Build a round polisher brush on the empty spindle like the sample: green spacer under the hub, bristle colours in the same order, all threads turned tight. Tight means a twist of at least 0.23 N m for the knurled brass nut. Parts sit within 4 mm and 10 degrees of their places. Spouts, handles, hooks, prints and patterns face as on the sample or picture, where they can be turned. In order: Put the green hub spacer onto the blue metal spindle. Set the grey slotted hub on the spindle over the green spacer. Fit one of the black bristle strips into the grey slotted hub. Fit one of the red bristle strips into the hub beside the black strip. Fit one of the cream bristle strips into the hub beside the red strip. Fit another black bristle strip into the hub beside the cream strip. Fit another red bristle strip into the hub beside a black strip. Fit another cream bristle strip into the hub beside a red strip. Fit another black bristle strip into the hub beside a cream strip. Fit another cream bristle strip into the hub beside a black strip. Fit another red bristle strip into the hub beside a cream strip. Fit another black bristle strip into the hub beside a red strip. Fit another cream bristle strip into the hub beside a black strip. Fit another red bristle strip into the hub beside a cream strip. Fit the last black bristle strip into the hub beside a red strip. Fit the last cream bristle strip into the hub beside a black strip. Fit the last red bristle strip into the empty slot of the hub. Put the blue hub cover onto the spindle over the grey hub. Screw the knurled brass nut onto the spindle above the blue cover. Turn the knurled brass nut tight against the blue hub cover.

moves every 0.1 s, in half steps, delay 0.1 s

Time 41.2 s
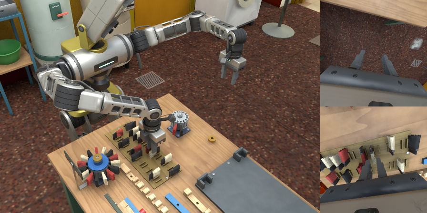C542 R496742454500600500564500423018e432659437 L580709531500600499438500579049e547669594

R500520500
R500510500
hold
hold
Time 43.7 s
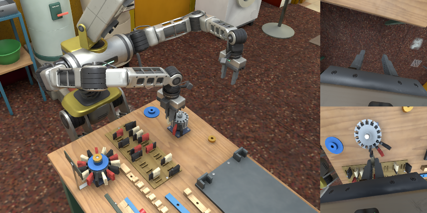C542 R514724482500600499571500430008e450653455 L580709531500600499438500579049e547669594

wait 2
R500508500501498498500
R500516500
R500522500
R500526500
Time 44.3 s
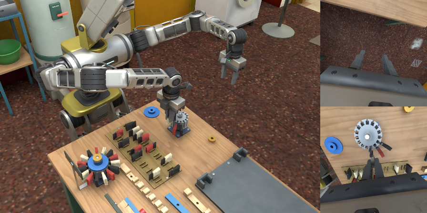C542 R514727482501600500572500431008e450654455 L580709531500600499438500579049e547669594

R500534500
R500540500500502500500
R500534500
R500522500
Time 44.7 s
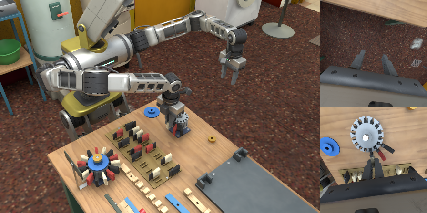C542 R514734483500600500571500430008e451658454 L580709531500600499438500579049e547669594

R498510499
hold
R500500500
hold
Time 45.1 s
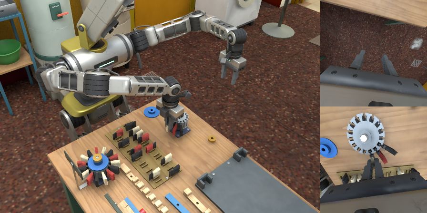C542 R514736482500600500571500430008e451658454 L580709531500600499438500579049e547669594

R500500500500500500510
R500500500500500500507
hold
hold
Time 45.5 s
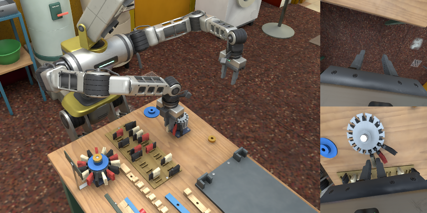C542 R514736482500600500571500430015e451658454 L580709531500600499438500579049e547669594

R500498500
R500488500
R498474499
R490456490
R476446479500502500500
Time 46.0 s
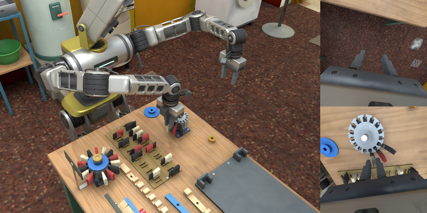C542 R514732482500600500571500430015e450656453 L580709531500600499438500579049e547669594

R453460455502504501500e448464466
R432484433502506501500
R421508424500508500500
R420524423499508502500
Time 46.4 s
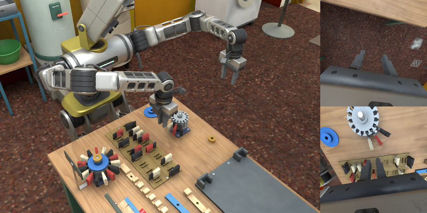C542 R503726471501600500569500428015e436650444 L580709531500600499438500579049e547669594

R420532425499506502500
R422536427500506500500
R429536434500506500500e432510465
R441536445501506503500e447510475
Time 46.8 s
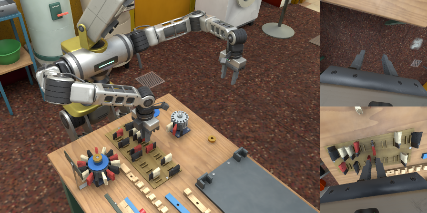C542 R486733456501600500565500424015e420652434 L580709531500600499438500579049e547669594

R463530465499504502500
R483524483
R495514494
R498506499
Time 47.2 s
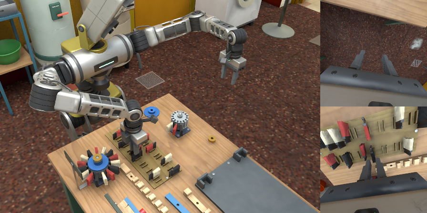C542 R479738449500600500564500423015e416654431 L580709531500600499438500579049e547669594

hold
hold
R500512500
R501524498500498500500
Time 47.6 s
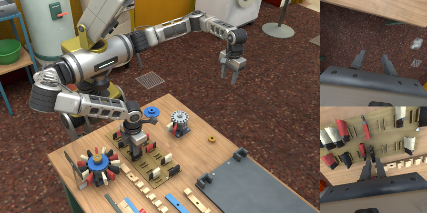C542 R479740449500600500564500423015e416654431 L580709531500600499438500579049e547669594

R501532498
R500530500
R500520500
R500508500500500500485
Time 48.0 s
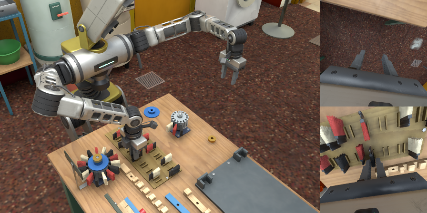C542 R479745449500600500564500423015e418657430 L580709531500600499438500579049e547669594

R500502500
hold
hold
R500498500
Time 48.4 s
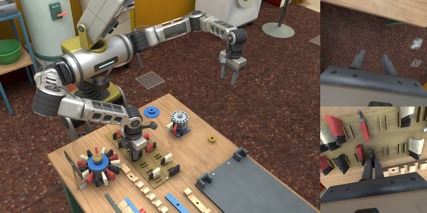C542 R479746449500600500564500423008e418657430 L580709531500600499438500579049e547669594

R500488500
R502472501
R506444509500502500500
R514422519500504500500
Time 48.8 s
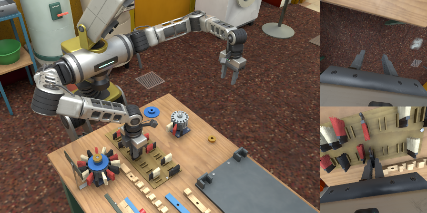C542 R480740449500600500564500423009e416654431 L580709531500600499438500579049e547669594

R532420542500510500500e519456528
R552430562500514500500e548458540
R566448580500518500500e568468549
R571468591500520500500
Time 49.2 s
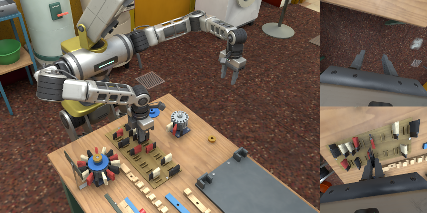C542 R489725461500600500556500417008e425646439 L580709531500600499438500579049e547669594

R574484593500522500500
R573492592501522498500
R567498585501520498500
R558502574501516498500
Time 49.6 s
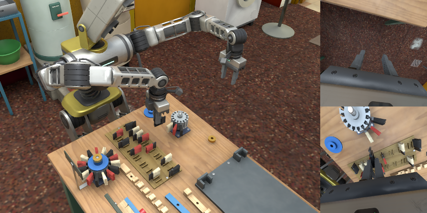C542 R504722481500600500543500409008e442646452 L580709531500600500438500579049e547669594

R541510550501512498500
R522514528
R508510510500502500500
R503504502
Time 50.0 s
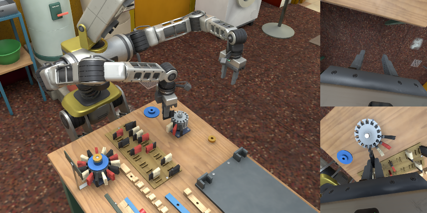C542 R510724488500600500537500407008e448648458 L580709531500600499438500579049e547669594

hold
hold
hold
R498506499
R499514497500502500500e502500501
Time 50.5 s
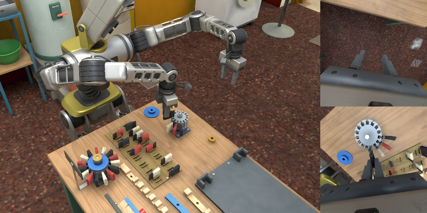C542 R510725488500600500537500407008e448648458 L580709531500600499438500579049e547669594

R499522497e503502502
R500526500
R499534502
R500538500500502500500
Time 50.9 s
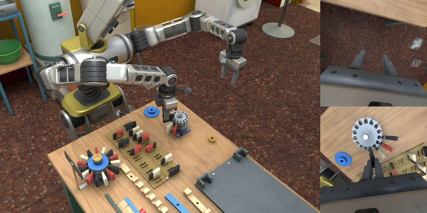C542 R510731488500600500537500407008e450650458 L580709531500600499438500579049e547669594

R500534500
R500522500
R500510500
hold
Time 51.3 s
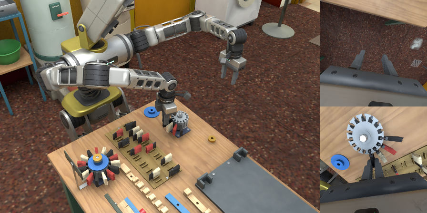C542 R510736488500600500536500407008e451652458 L580709531500600499438500579049e547669594

hold
hold
R500500500500500500510
R500500500500500500507
hold
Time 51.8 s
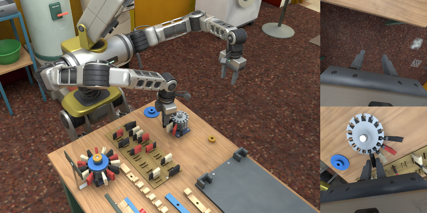C542 R510736488500600500536500407016e451652458 L580709531500600499438500579049e547669594

hold
R500492500
R500480500
R498460496
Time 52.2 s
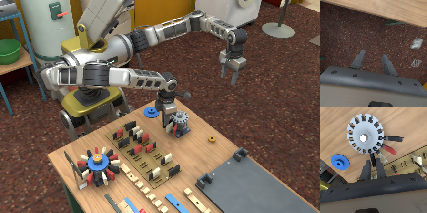C542 R510734488500600500536500407015e451652458 L580709531500600499438500579049e547669594

R494438491500496500500
R482444473500490500503
R468476448500484500500
R454514427500476500500
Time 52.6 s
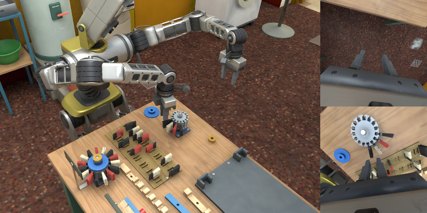C542 R506724482500600500542500409018e444647453 L580709531500600499438500579049e547669594

R445538414500472500500e444512437
R445548414500472500500e445518442
R450550421500474500500e452524450
R463544441500480500500
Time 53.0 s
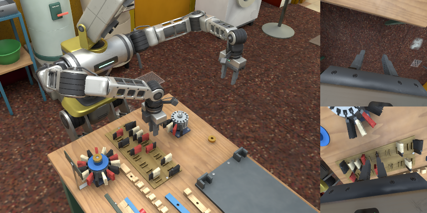C542 R495733465501600500559500419018e433651441 L580709531500600499438500579049e547669594

R479536466499490502500
R494524488499496502500
R498512499
hold
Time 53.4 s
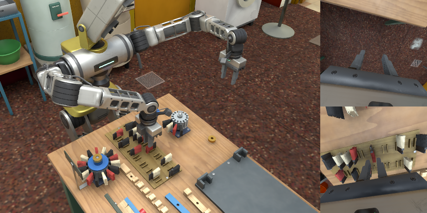C542 R493739460500600500563500423018e431654438 L580709531500600499438500579049e547669594

hold
hold
R501512498
R501524498
R500532500
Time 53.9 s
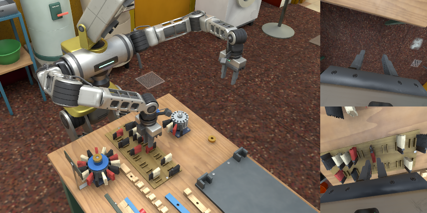C542 R493741460500600500563500423018e431655438 L580709531500600499438500579049e547669594

R499530502
R500520500
R500508500500500500482
R500502500
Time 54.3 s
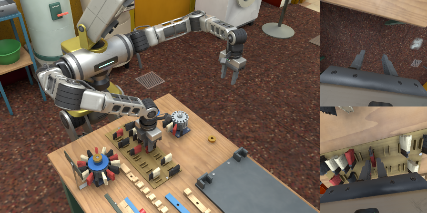C542 R493746460500600500563500422018e433657437 L580709531500600499438500579049e547669594

hold
hold
R500498500
R500488500
R501470503
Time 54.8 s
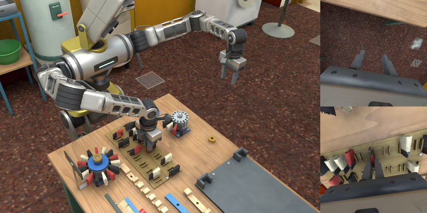C542 R493745460500600500563500422008e432657437 L580709531500600499438500579049e547669594

R505440511500504500500
R511418520500512500500
R523414548500528500500e511450537
R535426576500546500500e535450556
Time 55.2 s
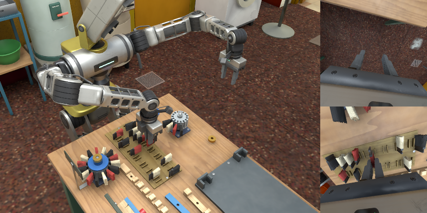C542 R494732463500600500558500418008e432649441 L580709531500600499438500579049e547669594

R547450598500558500500e552460570
R549472605500562500500e561474577
R547490601500560500500e559486577
R542498587501554498500e550494569
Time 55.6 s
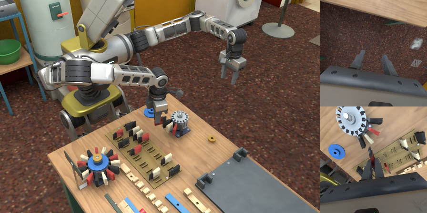C542 R504722484500600500520500402008e444643457 L580709531500600500438500579049e547669594

R529508559501538498500e535500548
R516514533501520498500
R505512513
R501506503500502500500
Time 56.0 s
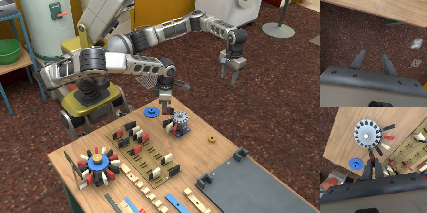C542 R509724495500600500496500400008e449643464 L580709531500600499438500579049e547669594

hold
hold
hold
R499506497500502500500
R499514497500504500500
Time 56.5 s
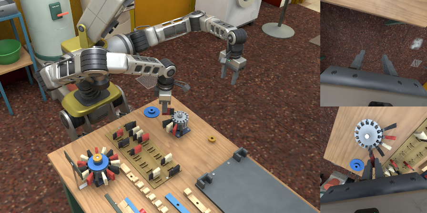C542 R509725495500600500496500400008e449643464 L580709531500600499438500579049e547669594

R498520499
R499526502
R500534500
R500538500500502500500
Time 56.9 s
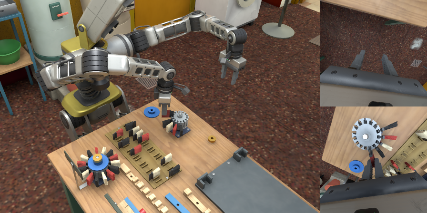C542 R509729495500600500494500400008e451646464 L580709531500600499438500579049e547669594

R500532500
R500522500
hold
R499504502
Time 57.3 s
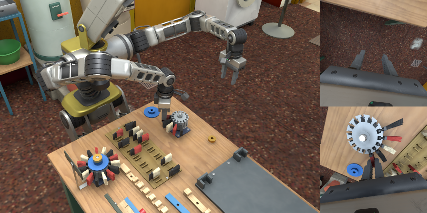C542 R509735495500600500493500400008e452648464 L580709531500600499438500579049e547669594

hold
hold
R500498500500500500510
R500500500500500500507
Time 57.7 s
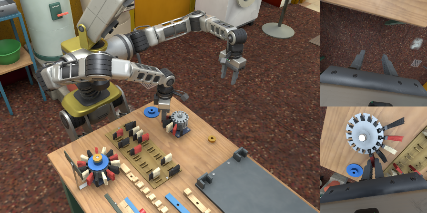C542 R509736495500600500493500400008e452648464 L580709531500600499438500579049e547669594

hold
hold
R500498500
R500484500
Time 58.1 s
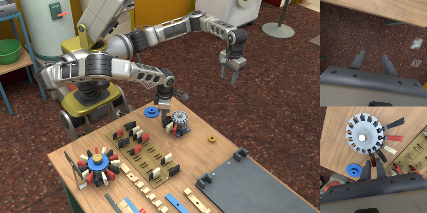C542 R509736495500600500493500400015e452648464 L580709531500600499438500579049e547669594

R501468498500502500500
R500444490500510500500
R497432476500524500503
R495450448500554500500
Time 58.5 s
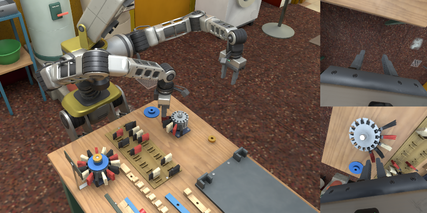C542 R508725493500600500485500401018e448643463 L580709531500600499438500579049e547669594

R491482421500582500500
R490508408500598500500e473484483
R488520404500602500500e480490486
R489522403500602500500e482502473
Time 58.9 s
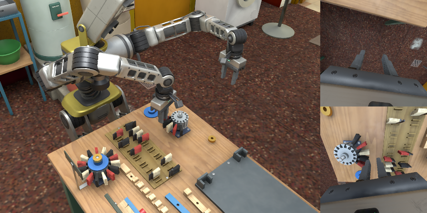C542 R506725475500600500427500432018e443640460 L580709531500600499438500579049e547669594

R489522403500602500500e480526448
R489524403500604500500e476546430
R489524403500604500500e475550434
R489522403500604500500e475548444
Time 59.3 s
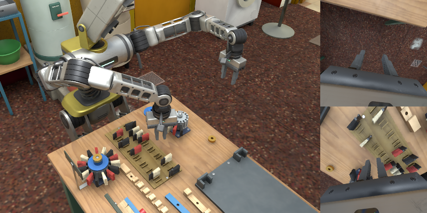C542 R504730454500600500400500501018e438647447 L580709531500600499438500579049e547669594

R488524404499602502500e478550451
R489526410499596502500e483546461
R491528421498586499500e487542469
R495528448498558499500e492534480
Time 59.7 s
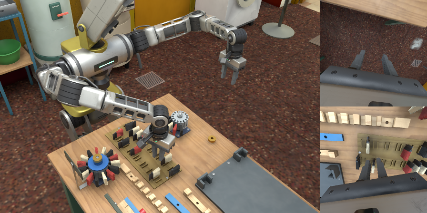C542 R502735435500600500424500565018e434657438 L580709531500600499438500579049e547669594

R497526473500530500500
R500516490
hold
hold
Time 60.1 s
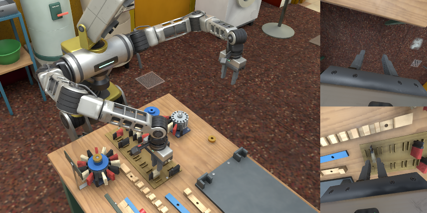C542 R502739431500600500434500575018e434660437 L580709531500600499438500579049e547669594

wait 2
R500512500500502500500
R500526500500504500500
R500534500
R500530500
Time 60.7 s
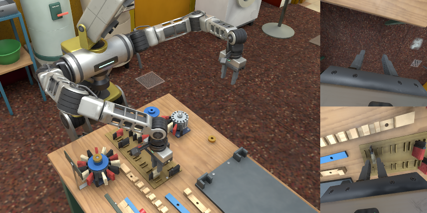C542 R502742431500600500435500576018e435662437 L580709531500600499438500579049e547669594

R500520500
R500508500500500500482
hold
hold
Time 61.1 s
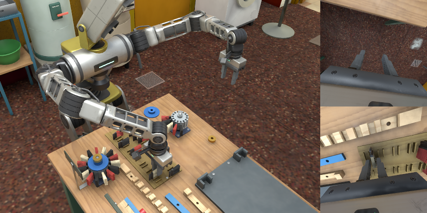C542 R502746431500600500435500576008e435664436 L580709531500600499438500579049e547669594

hold
hold
R500486500
R499468504500498500500
R502442521500484500500
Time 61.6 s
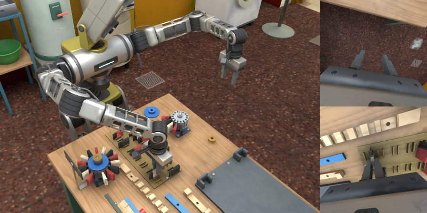C542 R502743432500600500434500575008e434662437 L580709531500600499438500579049e547669594

R506426543500464500500
R511432576500438500500
R513448604500418500500
R515466620500406500500
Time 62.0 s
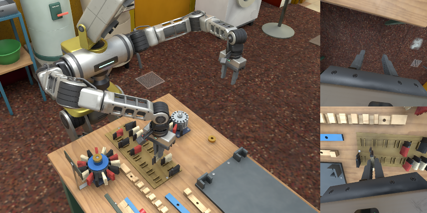C542 R504729446500600500409500542008e434655440 L580709531500600499438500579049e547669594

R517476623500400500500
R517482626500400500500
R517484626500400500500
R516486625500398500500
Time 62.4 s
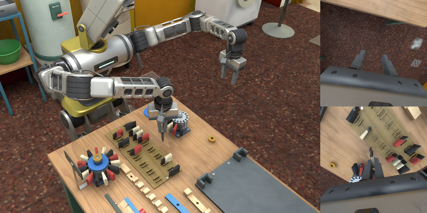C542 R507724473500600499404500471008e442653447 L580709531500600500438500579049e547669594

R515488622502400501500
R515492612502410501500
R513498597500422500500e540506547
R509506567501446498500
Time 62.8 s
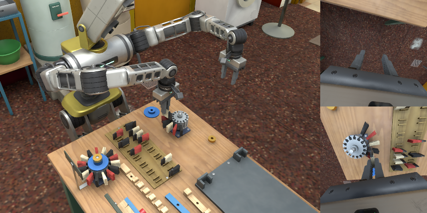C542 R510723497500600500443499418008e452655457 L580709531500600499438500579049e547669594

R505512538501470498500
R503510514501488498500
R501504503500496500500
hold
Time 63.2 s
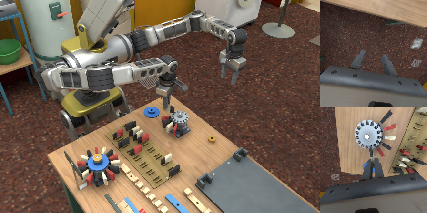C542 R511724502500600500456500410008e454656459 L580709531500600499438500579049e547669594

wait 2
R500508500
R502516501500498500500
R502522501
R500524500
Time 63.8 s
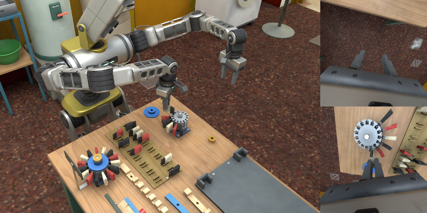C542 R511727502500600500457500410008e455657459 L580709531500600499438500579049e547669594

R500532500
R500538500500502500500
R500534500
R500522500
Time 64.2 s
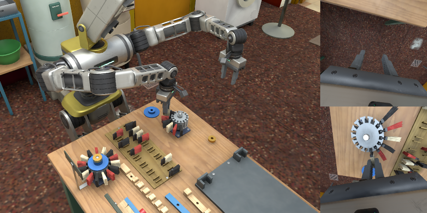C542 R511734502500600500456500410008e456661459 L580709531500600499438500579049e547669594

R500510500
hold
hold
R500500500500500500510
